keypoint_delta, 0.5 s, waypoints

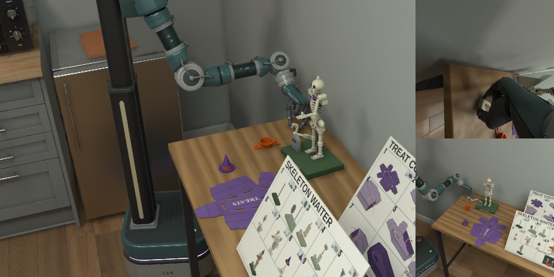R 222 1067 1834, -26 90 -34, 83 3 -55, 11, tips 16 30 123, 14 70 125, 6 43 67, -10 40 59, -21 40 54. Base. Camera 1903, -4 51 86, 100 8 0

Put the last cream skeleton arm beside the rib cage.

R497467494516505497497503508t504541478i510452473m500501497r500501498l500501498 B500500500
